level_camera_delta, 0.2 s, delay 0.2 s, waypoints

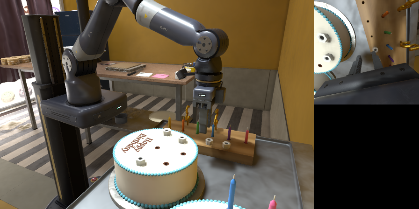R 128 271 550, -1 100 0, 43 1 90, 32. Base. Camera 378, -1 35 94, 100 2 0

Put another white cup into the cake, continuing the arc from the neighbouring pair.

R521532524500499499500 B500500500
